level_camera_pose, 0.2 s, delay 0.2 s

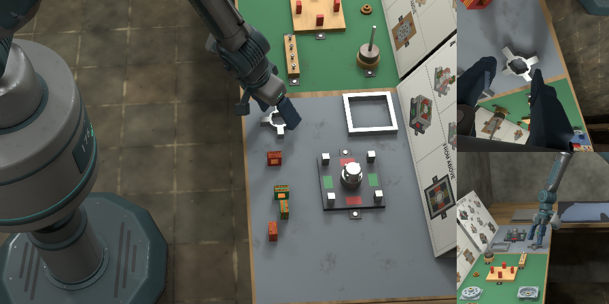R 44 1143 878, 20 96 21, -73 0 68, 63. Base. Camera 1184, -3 83 55, 100 4 0
R511786469520596521427500568063 B500500500

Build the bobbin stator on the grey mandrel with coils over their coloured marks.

R512791469521595521427500568063
